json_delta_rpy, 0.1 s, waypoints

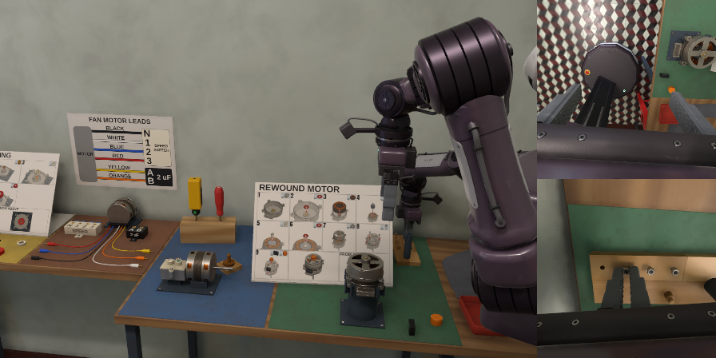R 500 -632 833, 0 0 -100, -58 82 0, 8. L 342 21 1227, 0 0 -100, 41 -91 0, 110. Base. Camera 20 895 1606, 54 -77 -35, -82 -57 0

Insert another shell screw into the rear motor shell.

{"right": {"position": {"x": -1.2, "y": 0.7, "z": 31.6}, "rotation": {"roll": 0.0, "pitch": 0.0, "yaw": 0.4}, "grip": 0.05}, "left": {"position": {"x": 0.4, "y": -0.7, "z": -0.1}, "rotation": {"roll": 0.0, "pitch": 0.0, "yaw": -0.6}}, "base": {"forward": -0.1, "left": -0.4, "turn_left": 0.0}}
